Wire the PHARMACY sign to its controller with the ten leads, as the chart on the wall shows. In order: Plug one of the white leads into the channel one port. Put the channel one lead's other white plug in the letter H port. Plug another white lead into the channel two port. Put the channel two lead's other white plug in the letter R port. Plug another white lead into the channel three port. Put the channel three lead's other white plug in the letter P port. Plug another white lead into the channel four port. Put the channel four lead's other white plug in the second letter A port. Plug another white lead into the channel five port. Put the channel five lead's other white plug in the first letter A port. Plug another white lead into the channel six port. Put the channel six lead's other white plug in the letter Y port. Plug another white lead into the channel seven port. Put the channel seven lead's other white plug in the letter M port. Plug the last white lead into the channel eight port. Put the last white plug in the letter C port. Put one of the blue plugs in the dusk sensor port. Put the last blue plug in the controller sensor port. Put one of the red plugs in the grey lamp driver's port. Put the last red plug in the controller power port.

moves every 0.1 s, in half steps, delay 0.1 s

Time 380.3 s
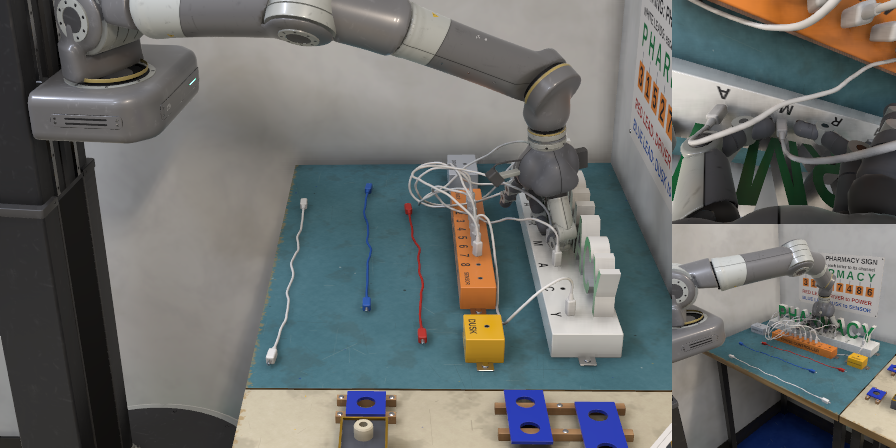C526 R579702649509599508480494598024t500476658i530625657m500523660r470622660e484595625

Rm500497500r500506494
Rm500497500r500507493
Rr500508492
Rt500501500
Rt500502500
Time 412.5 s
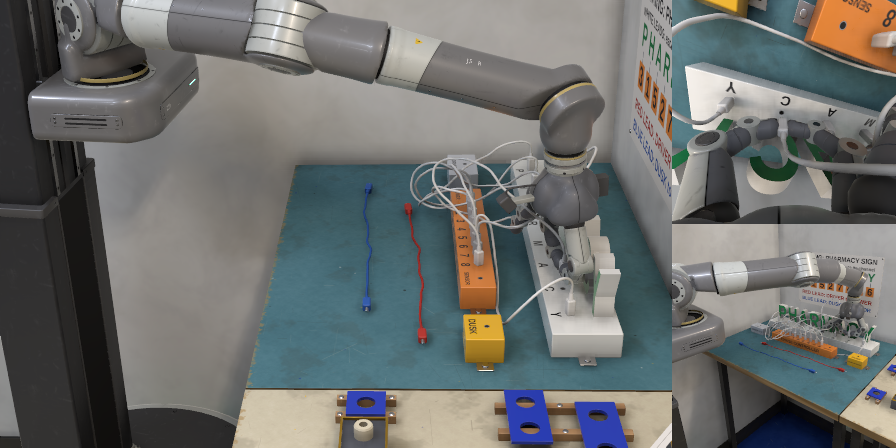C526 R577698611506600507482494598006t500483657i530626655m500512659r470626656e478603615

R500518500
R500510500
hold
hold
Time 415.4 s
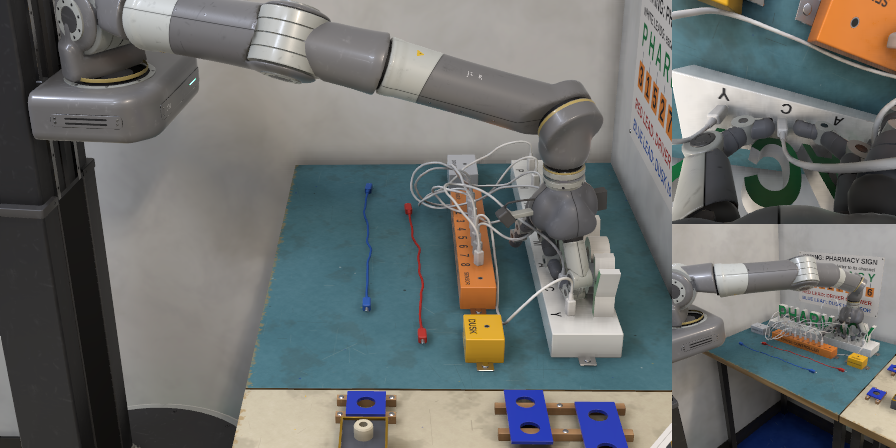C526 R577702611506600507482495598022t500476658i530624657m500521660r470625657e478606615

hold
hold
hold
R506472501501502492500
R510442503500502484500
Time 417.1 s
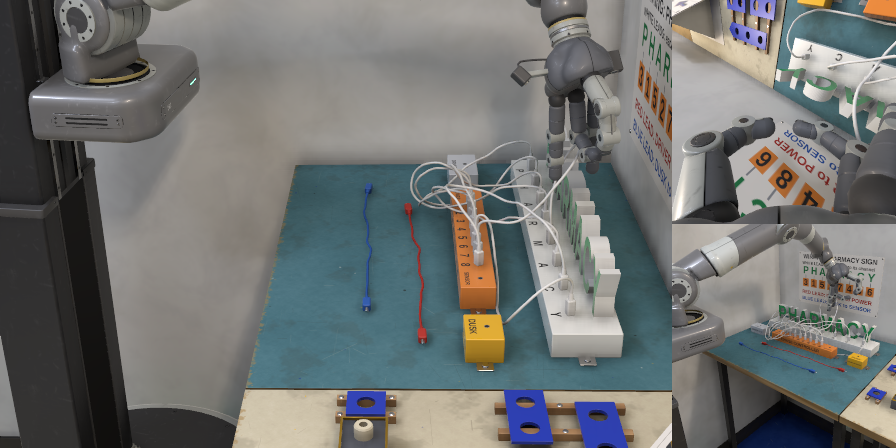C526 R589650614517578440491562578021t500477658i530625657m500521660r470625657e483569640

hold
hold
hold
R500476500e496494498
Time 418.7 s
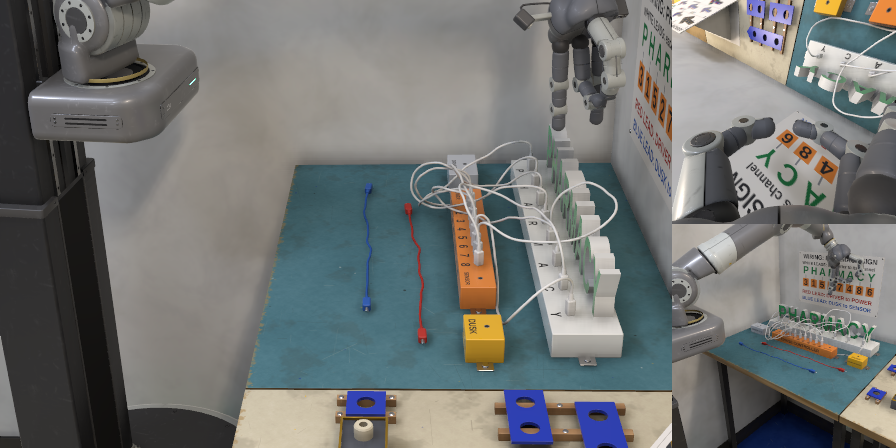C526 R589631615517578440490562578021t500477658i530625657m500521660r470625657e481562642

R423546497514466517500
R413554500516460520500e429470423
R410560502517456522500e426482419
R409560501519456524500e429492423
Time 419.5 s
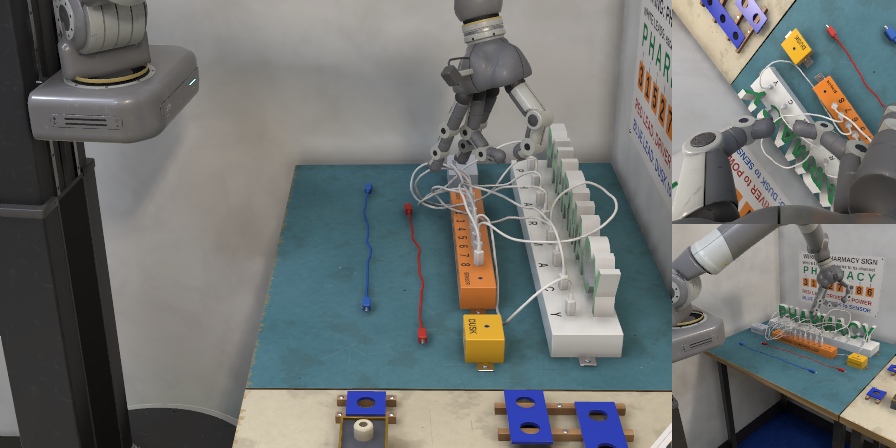C526 R554654616519593469433535565021t500477658i530625657m500521660r470625657e452554612

R410562499517458522500e446538438
R412562501517460522500e450542443
R413564503516464520500e452542449
R412566501515468519500e457544455
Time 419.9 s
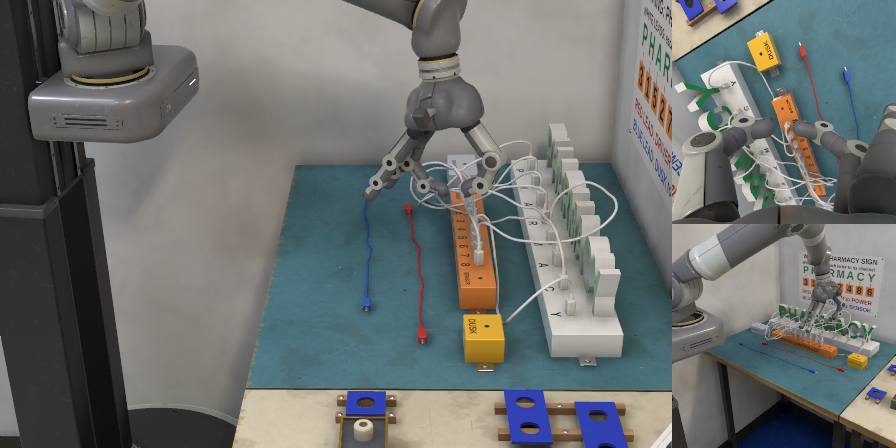C526 R534668616511598485411516542021t500477658i530625657m500521660r470625657e440561599

R414566501512472516500e458544459
R417566502511474514500e462544464
R420568502510476513500e465544469
R427572501507480512500e471546472
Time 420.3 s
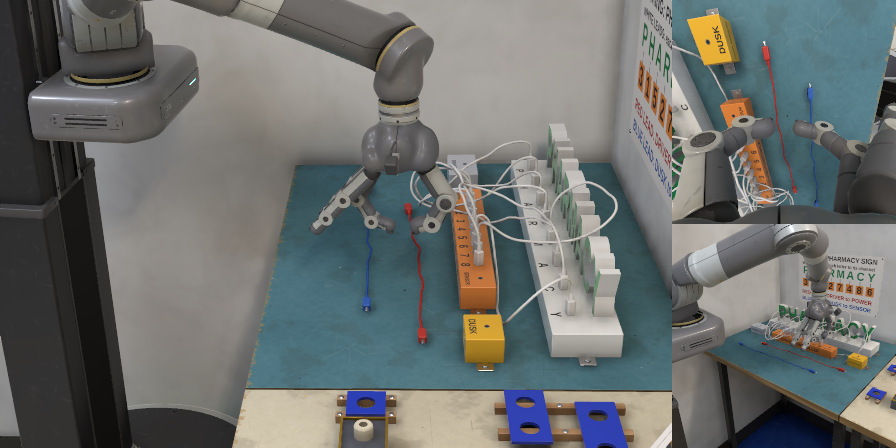C526 R515683617501600496402502521021t500477658i530625657m500521660r470625657e430570590

R447576501505486509500e487552477
R470576501504492505500
R487568500
R497552500
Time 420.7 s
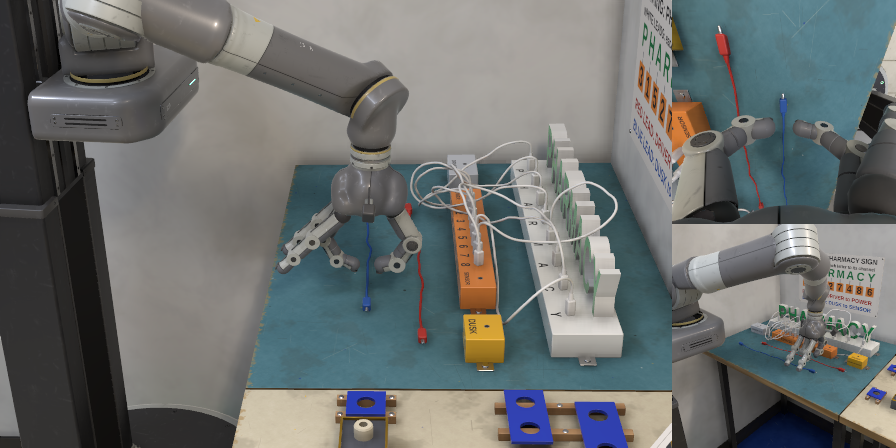C526 R503699617495600500401495509021t500477658i530625657m500521660r470625657e426581585

R501528502
hold
hold
hold
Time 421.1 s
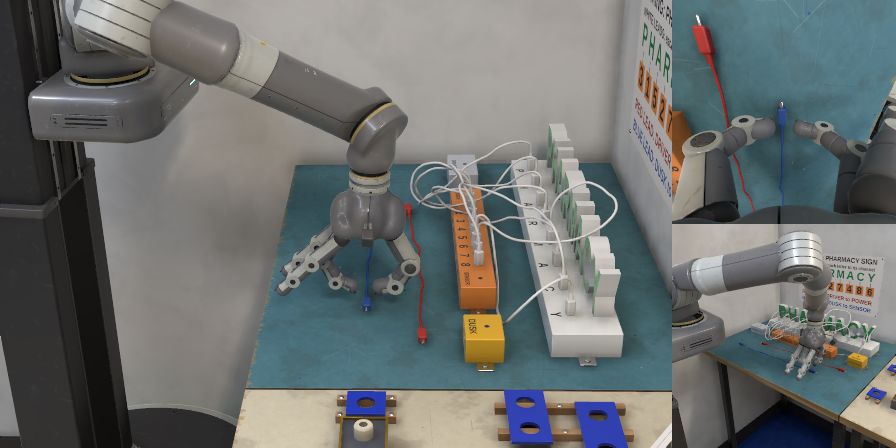C526 R502707618495600500401495509021t500477658i530625657m500521660r470625657e429586584

R500516500500494500500e502522496
R500532503500490500500
R498536501500492500500
R500528500
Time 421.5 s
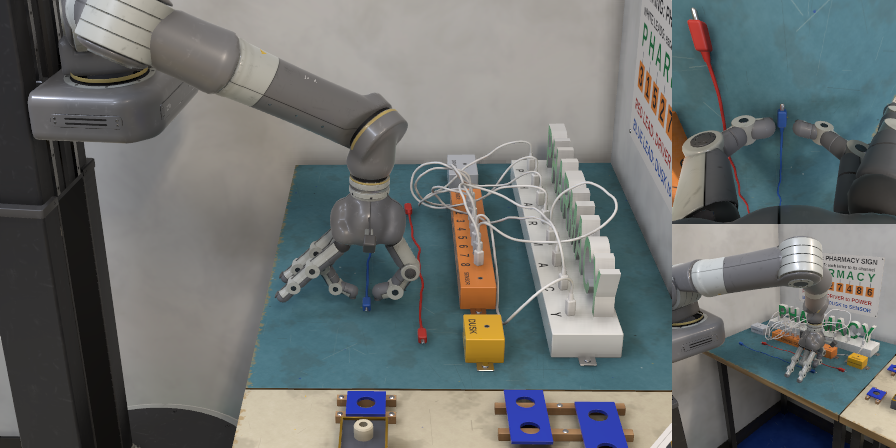C526 R502710618495600500400495505021t500477658i530625657m500521660r470625657e429589583

R500516503
hold
R498504501
hold
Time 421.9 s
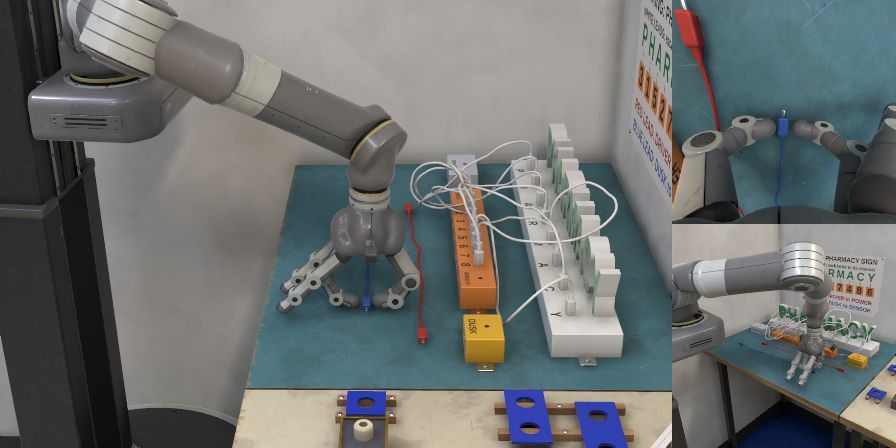C526 R503713618495600500400495504020t500478657i530625657m500521660r470625657e430591583

Rt500502501m500496500
Rt500503501m500495500
Rm500495500
Rt500503501m500495500
Rt500503501m500495500
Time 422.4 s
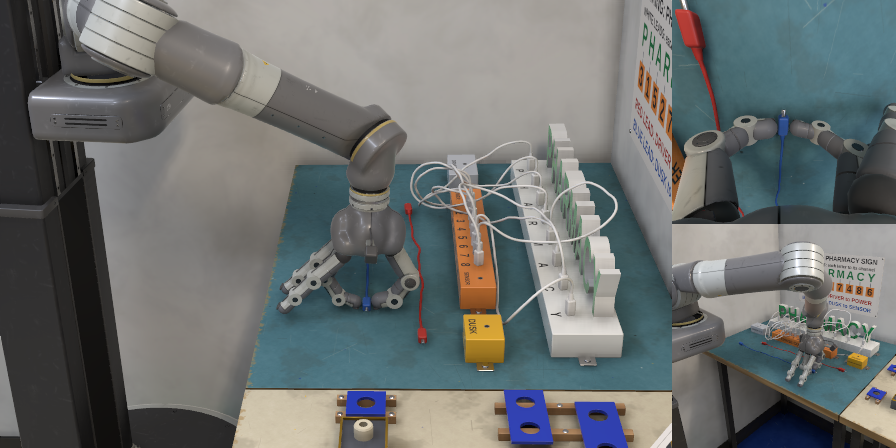C526 R503714618495600500400495504014t500480657i530625657m500517660r470625657e430591583

Rt500503501m500495500
Rt500499500i500499501m500498499
Rt500501499i500495504m500496497r500497503
R497502500i500493506m500495496r500492507
R497488500t500503499i500493506m500494497r500491508
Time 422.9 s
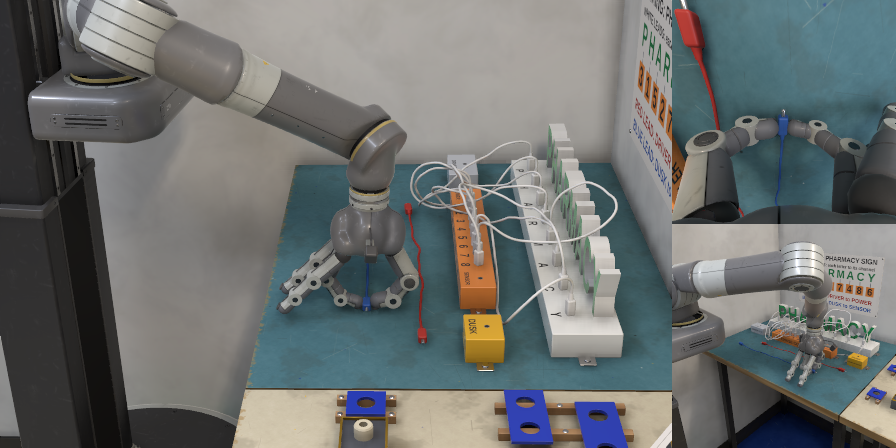C526 R503713618495600500400495504010t500481657i530625657m500514661r470625657e430591583

R495470497i500492506r500491507e487482500
R480456481i500492506r500491507e463472496
R457452462i500492506r500492505e442462495
R446450451i500492505r500493504e427460494
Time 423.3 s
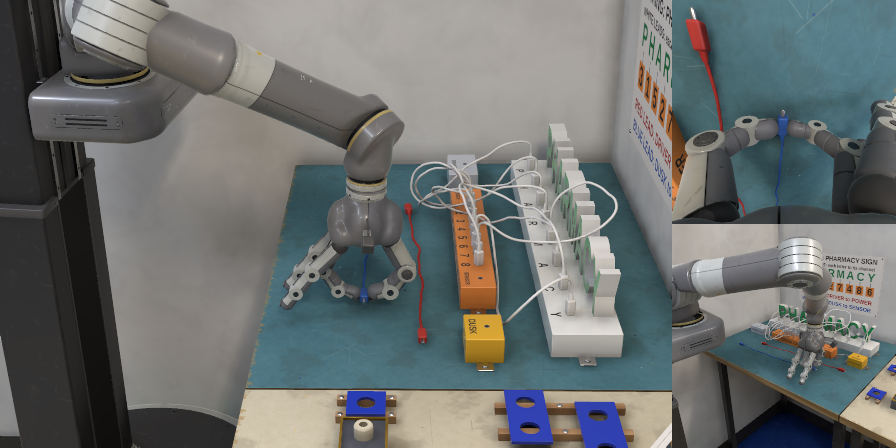C526 R500708616495600500400495504009t500481657i530614666m500513660r470613666e426587583

R441452447i500492505r500496503e422462498
R439452446i500493504r500493504e417462502
R443450451i500493504r500494503e424464507
R465444459r500501499e445464511
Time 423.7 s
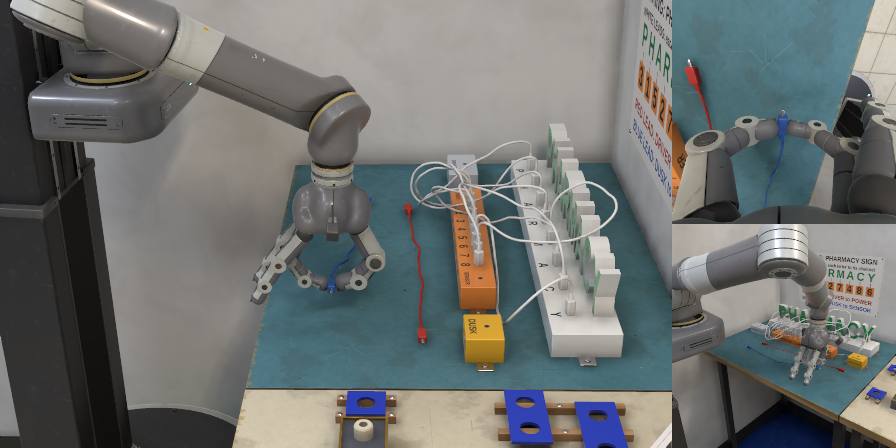C526 R487697604495600500400495504009t500481657i530605672m500513660r470607671e408579582

R492440471501498502500e474466513
R531440491500494503500t500503499i500497501e514470512
R565444508498490501500e551480510
R588462517500486500500i500497501r500505497e576496506
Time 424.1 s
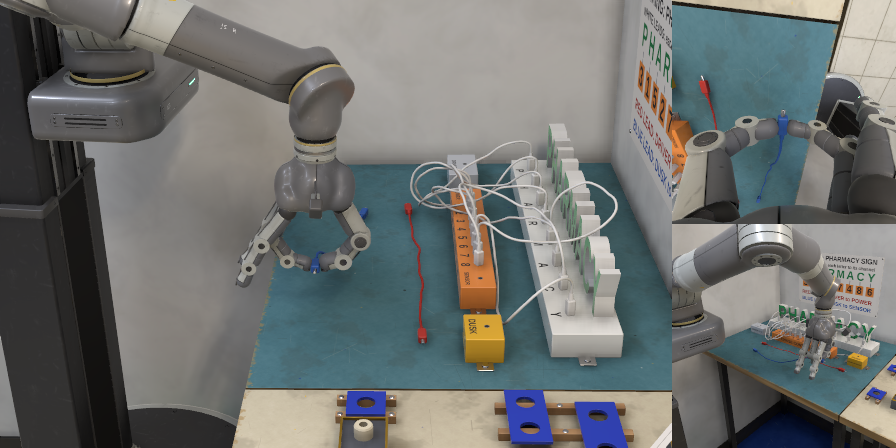C526 R485684598495600500400495502009t500481657i530599675m500513660r470603674e401571585

R599480519501484502500i500496501e588508505
R602490519500482500500e593520505
R602494519500482500500e590528508
R600494520499482498500e590528513
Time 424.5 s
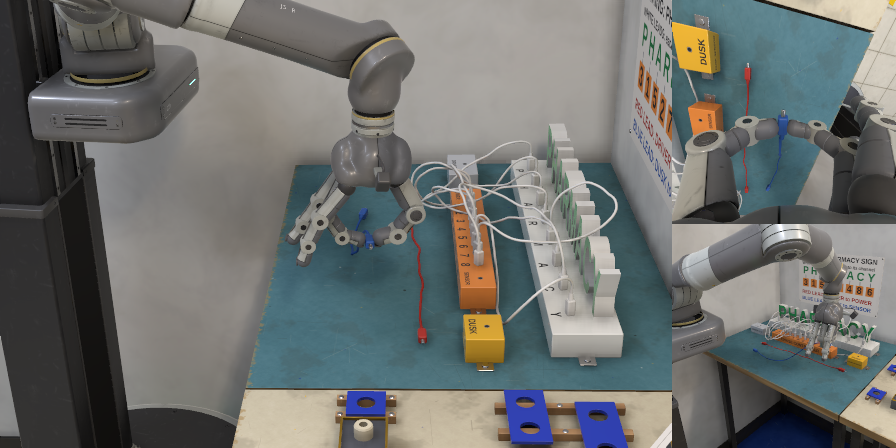C526 R506678602495600500401495490009t500481657i530594676m500513660r470607671e420572586

R602496519499482498500e586528519
R603496521499482498500e587530523
R600498520499482498500e585534527
R592510517499484498500
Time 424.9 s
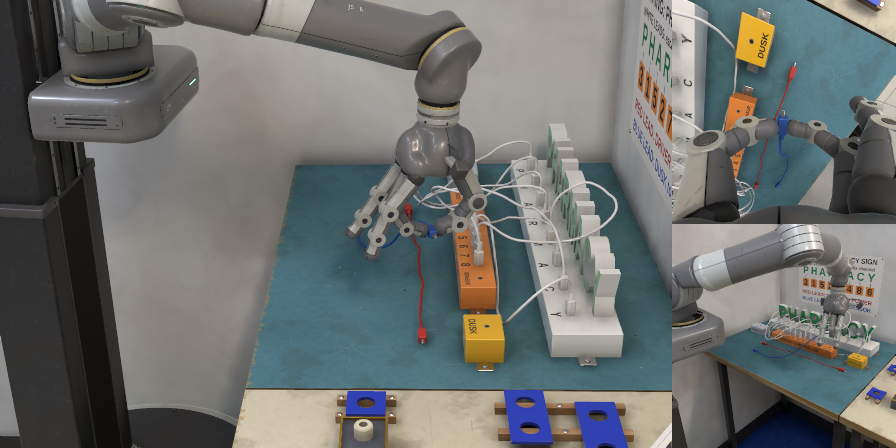C526 R529677606494600499403494476009t500481657i530594676m500513660r470608671e440579590

R578528515500488497500
R554548511
R535562506498498497500
R525568503e526550507
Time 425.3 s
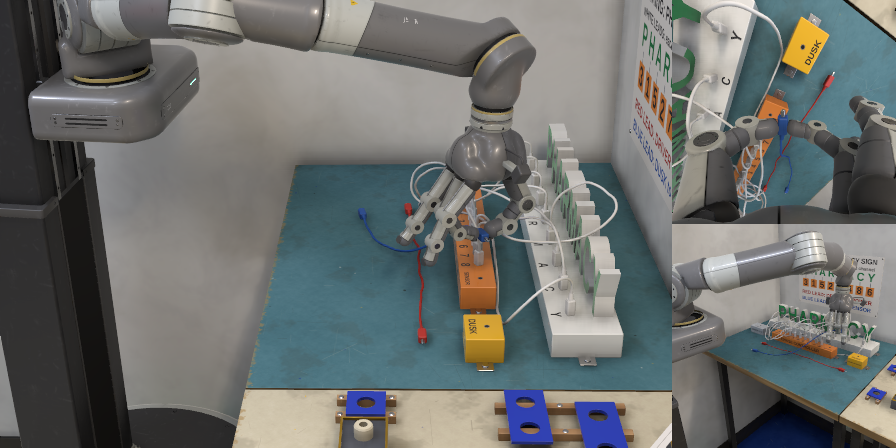C526 R545681610494600499406494467009t500481657i530594676m500513660r470608671e456588597

R524568504e523552507
R520560502e522544508
R515548503
R508528501
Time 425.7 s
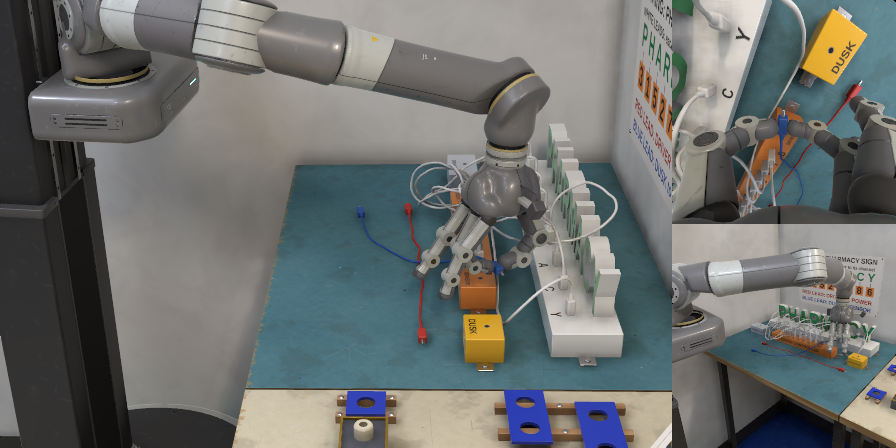C526 R552697611494600498406494466009t500481657i530594676m500513660r470608671e462599599

hold
hold
hold
hold
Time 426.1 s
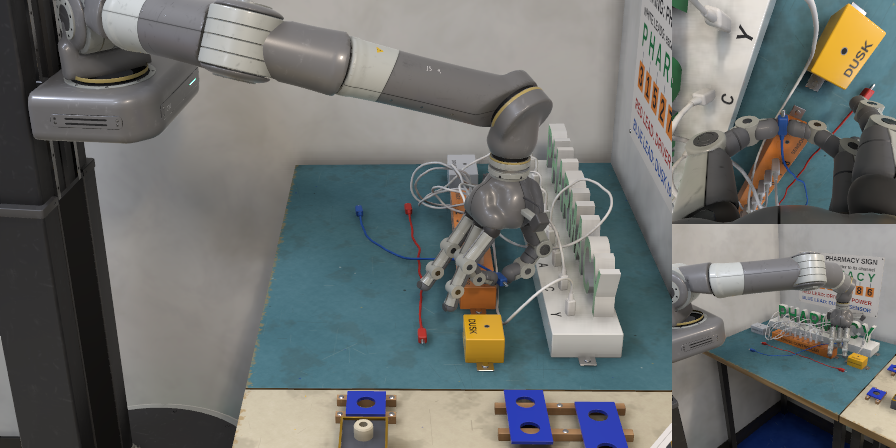C526 R553700611495600498406495467009t500481657i530594676m500513660r470608671e463601600

R500512500
R498524501
R500526500
R500520497499500498500
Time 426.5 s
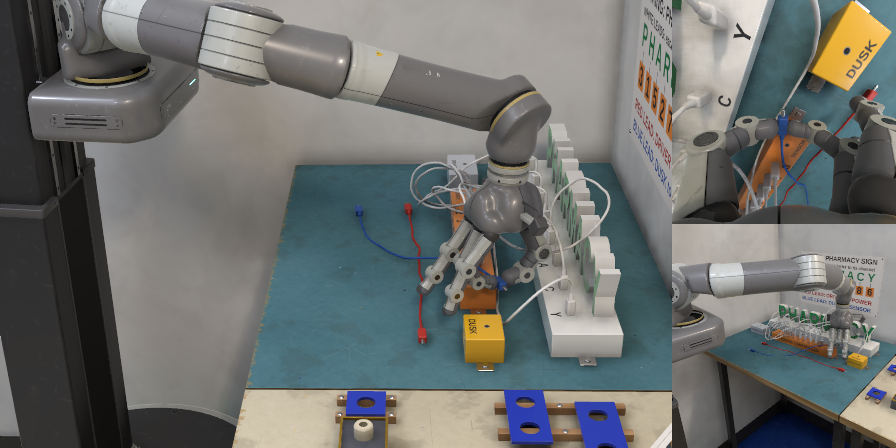C526 R553703611495600498406495467009t500481657i530594676m500513660r470608671e463602600

R500520500496500498500
R498520504493500498500
R496514508490500497500
R496506508489500496500
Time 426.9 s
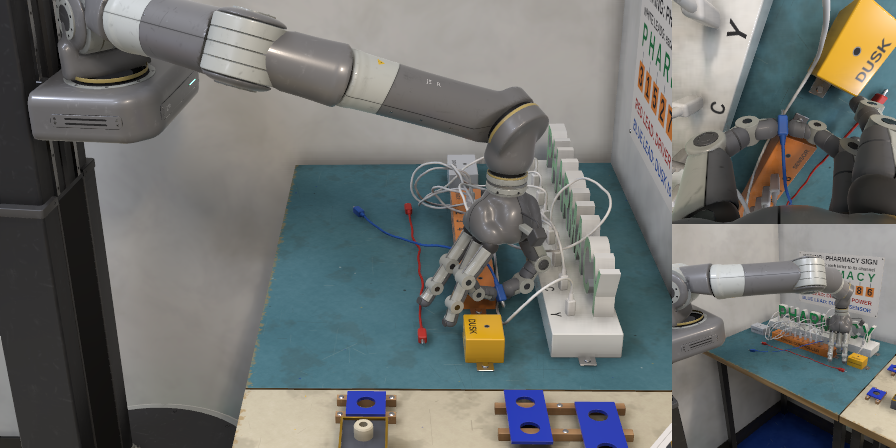C526 R553707611496600495406495467009t500481657i530594676m500513660r470608671e464604600

hold
hold
hold
hold
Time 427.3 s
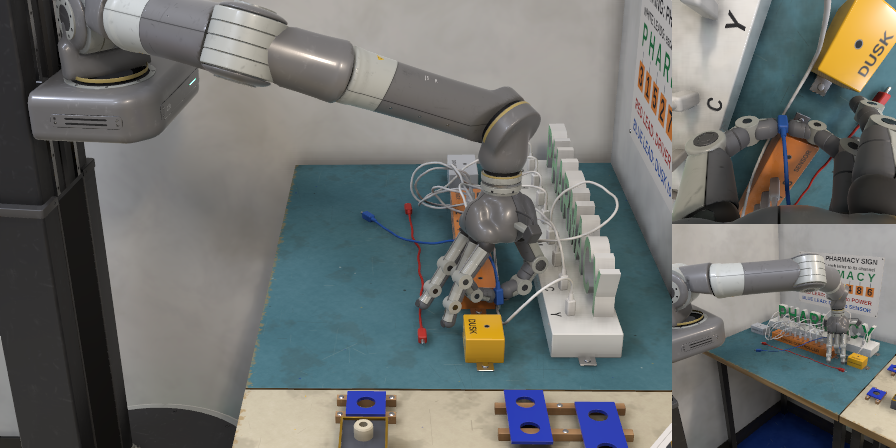C526 R552708612498600490406495467009t500481657i530594676m500513660r470608671e464602601

R502488493
R504472486t500507497i500506498m500488494r500503498
R504448486t500513494i500507497m500480488r500504497e492476496
R499432488t500516491i500504499m500475483r500502498e487468493
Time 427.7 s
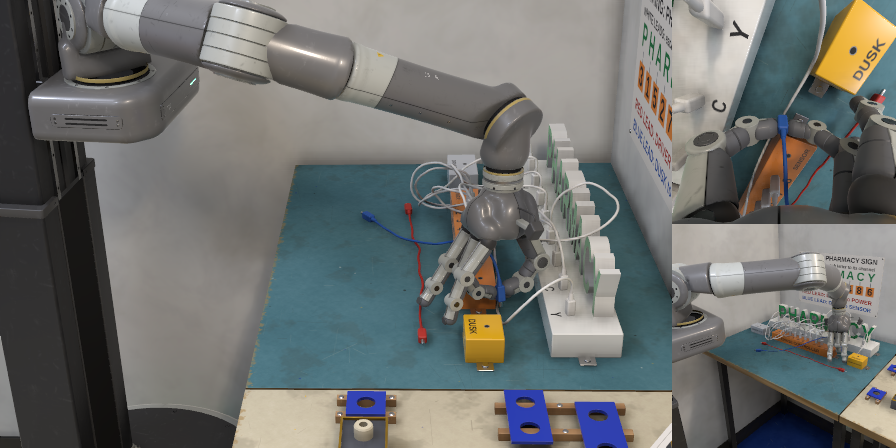C526 R553705610498600490406495467008t500481657i530595676m500513660r470608670e464601600

R483428478509496505500t500516491i500499501m500475483r500500499
R465436462523492510500i500496502r500501500
R454462439531488514500
R454488422532488515500r500503498
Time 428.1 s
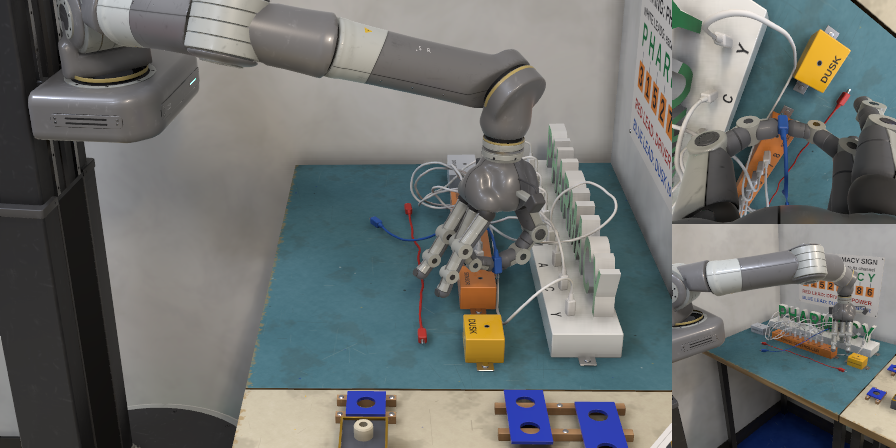C526 R550692607496600495407495465007t500482657i530599675m500512659r470605672e458595597

R474508421528490513500i500498501r500499500
R495518430521492511500r500497502
R506526449513494507500
R509534470505498503500r500496502
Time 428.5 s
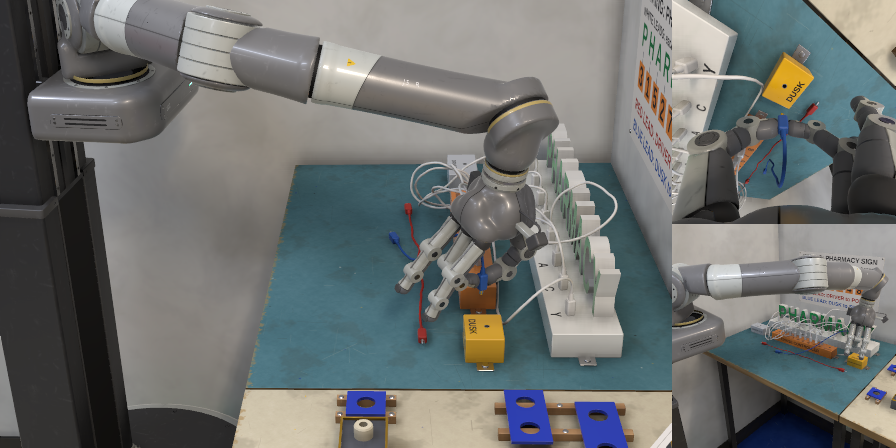C526 R543690589485597518411495455007t500483657i530595676m500512659r470606671e458603596

R507528487501500502500r500499501
hold
Rr500499500
Rr500502498
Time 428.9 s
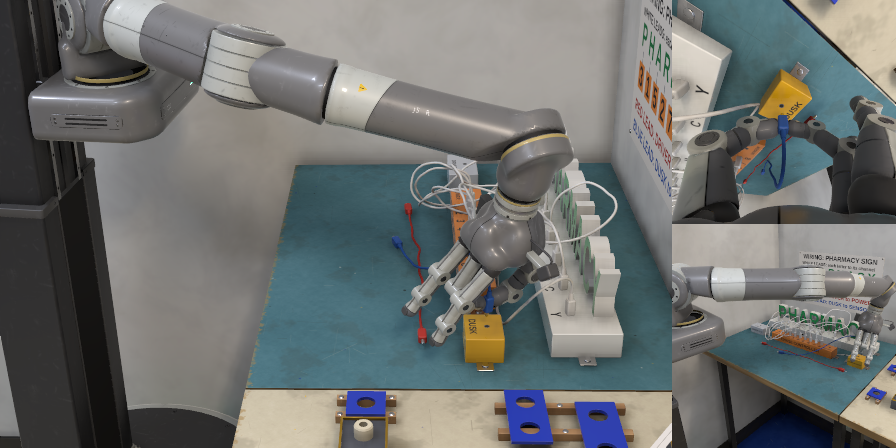C526 R544696585483596521411495454006t500483657i530595677m500512659r470605672e463609600

R500500500499500498500
R500504500495500497500
R498510501488500494500e474494480
R498514501485500491500
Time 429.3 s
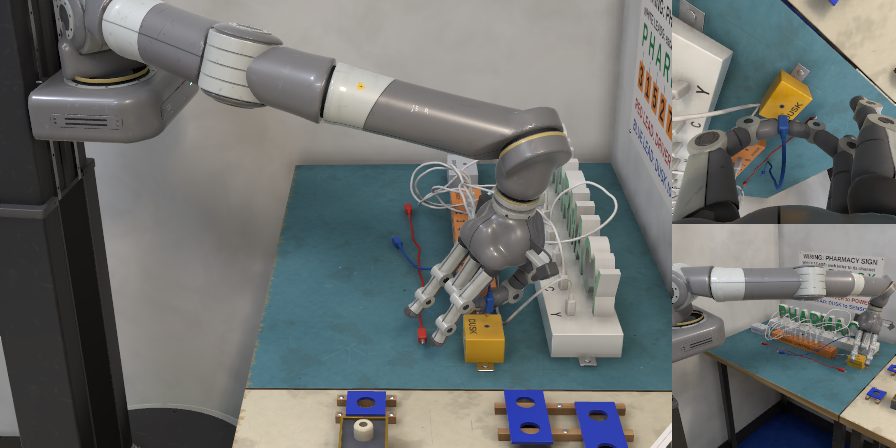C526 R544696585485597519411495454007t500483657i530595677m500512659r470601675e462609599

R501516502489500493500
R500514500493500498500
R500516503
R500512500499500498500
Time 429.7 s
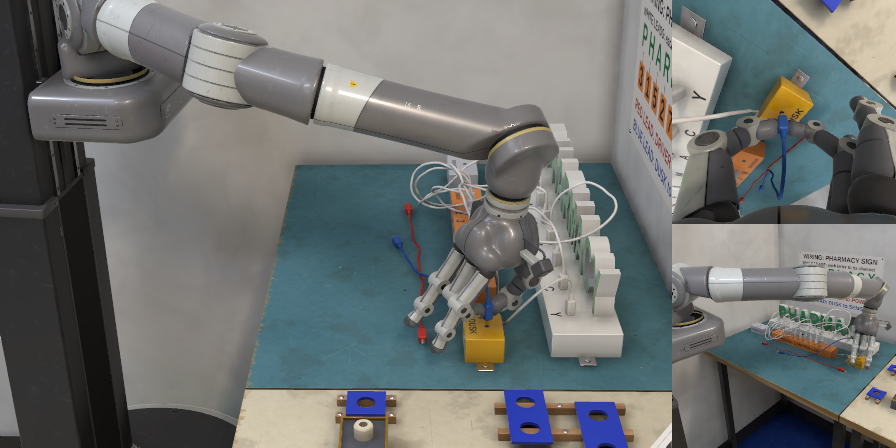C526 R544699585488599511411495455007t500483657i530595677m500512659r470601675e458608596

hold
hold
R500512500
R500520500
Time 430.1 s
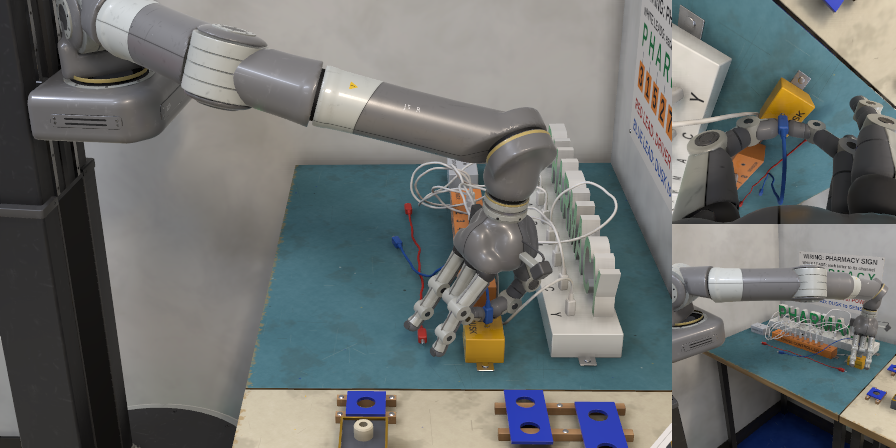C526 R544700585489599510411495454007t500483657i530595677m500512659r470601675e458608595

R500524500
R499526498
hold
R499514498
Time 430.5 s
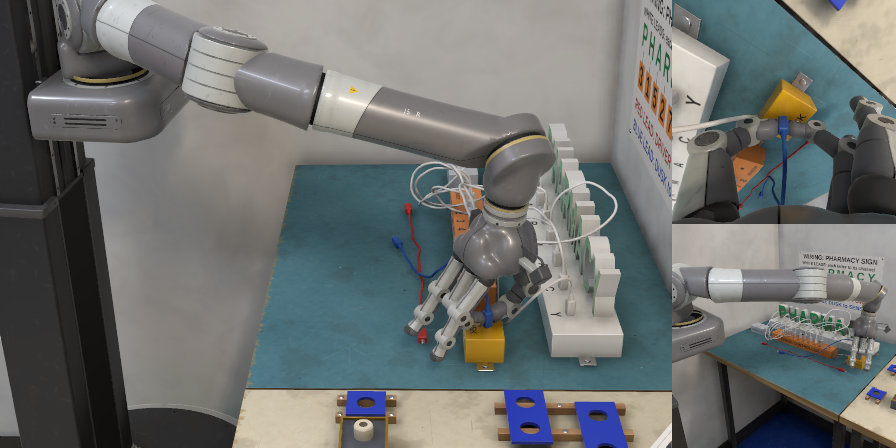C526 R544703585490599510411495455007t500483656i530595677m500513658r470601675e458610596

R499504498
R499496498
R499496498
R499496498
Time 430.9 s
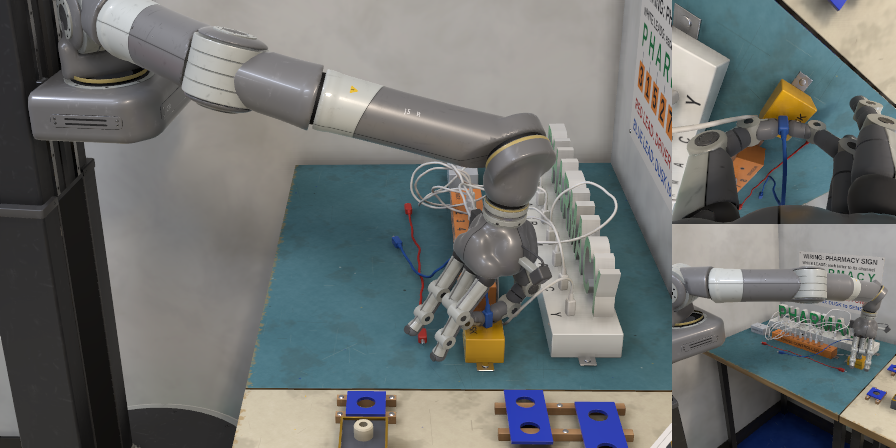C526 R544702585489599510411495455007t500483657i530595677m500513659r470601675e458609595

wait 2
Rt500514492i500503498m500477486r500508495
Rt500506496i500514492m500489493r500515490
Rt500498500i500524486m500503499r500521485
Rt500494501i500521487m500509501r500517487
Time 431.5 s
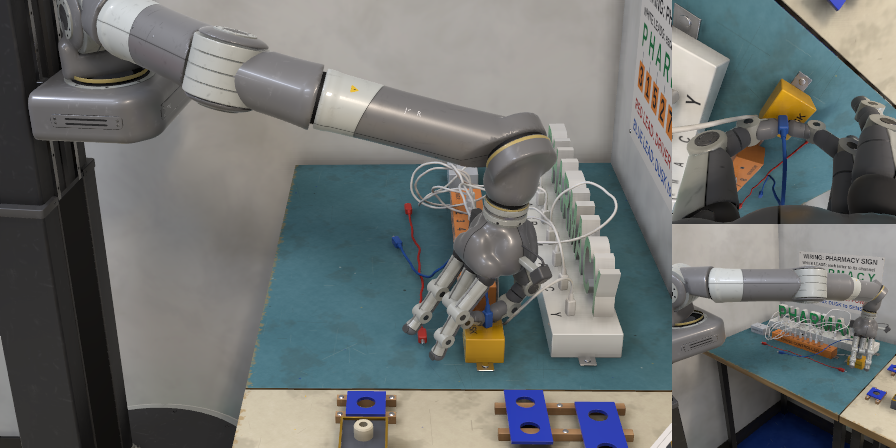C526 R544702585489599510411495454007t500482657i530599674m500512659r470606672e458609595

Rt500494501i500515488m500509501
Rt500495501m500507501
Rt500498500i500508493m500502500r500504496
Ri500509492
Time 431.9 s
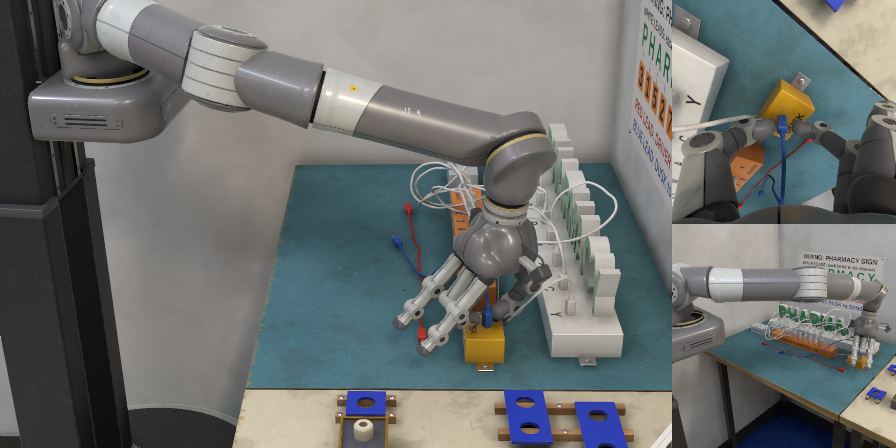C526 R544702585489599510411495455021t500477658i530618663m500521660r470621660e458609595

Rt500501500i500505496r500504496
Ri500502498
hold
hold
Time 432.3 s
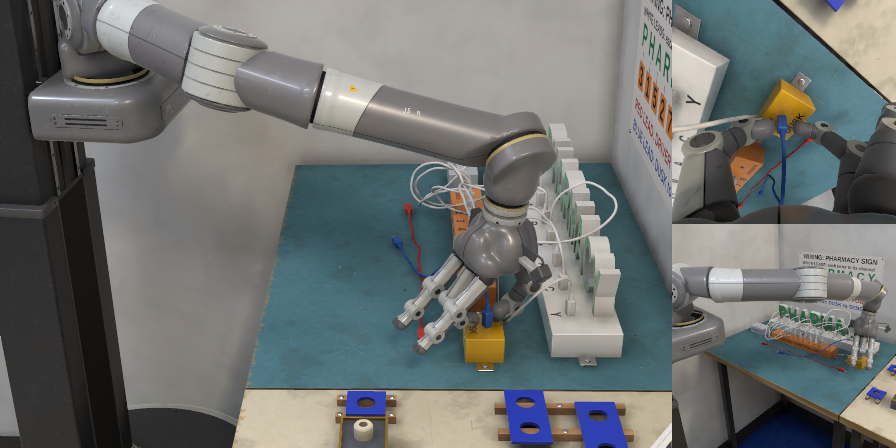C526 R544702585489599510411495455022t500477658i530624658m500521660r470621660e458609595

R505474493
R509446485502500499500
R512424483507502489500
R514416482513504477500
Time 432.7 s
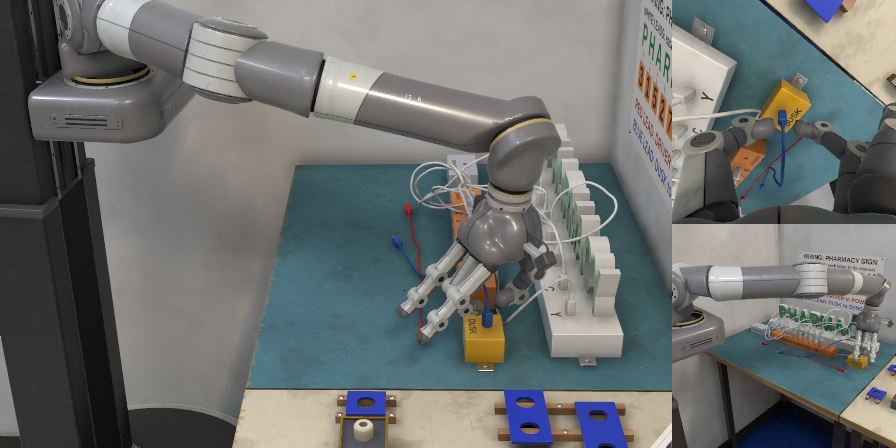C526 R545696584490599511411496455021t500477658i530625657m500521660r470621660e458606596

R517410479518506465500e432478459
R519410482522508457500e417496453
R520410484524508453500r500505496
R519410485524508453500
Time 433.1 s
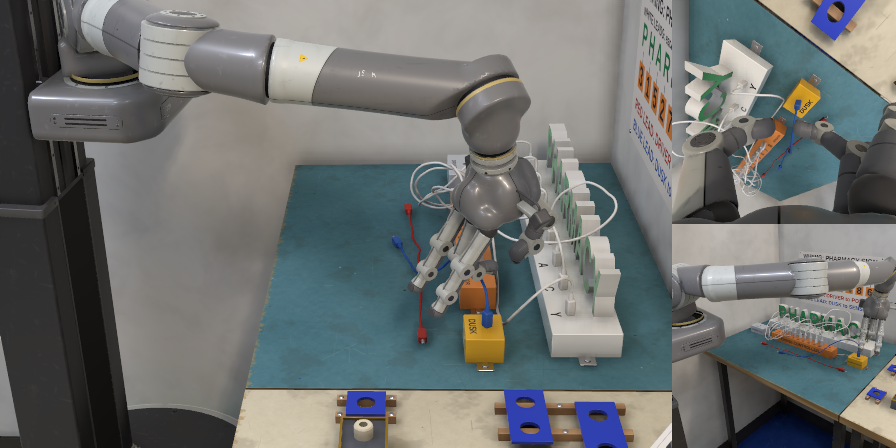C526 R550674580518595524412527461021t500477658i530625657m500521660r470621660e445601588

R513414497524508456500r500503497
R505426519519508462500
R488464553506508485500
R472502584495506507500e461472493
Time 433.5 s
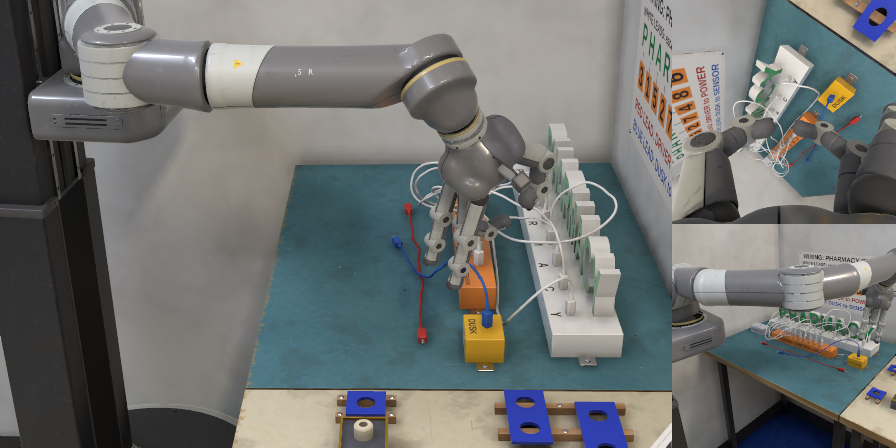C526 R553657581546582534422556471021t500477658i530625657m500521660r470625657e427603581

R464522597491504517500e480456500
R463524595489504521500e495446507
R462524591487504523500
R462524594486502521500
